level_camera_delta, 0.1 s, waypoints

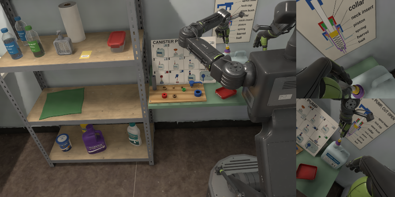R 514 663 1096, 0 100 0, -4 0 100, 96, tips 15 -12 123, 21 106 124, 4 106 125, -13 107 122, -28 104 102. L 430 756 1393, 22 97 -13, -5 -13 -99, 3, tips 15 -37 124, 23 -53 125, 6 -56 125, -10 -43 56, -22 -42 51. Base. Camera 1742, -6 65 76, 100 9 0

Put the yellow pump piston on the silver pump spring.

R500500500500500500500t500500500 L505504496510500511497t499494498i499501500m500504499r500500500l501501500 B500499500
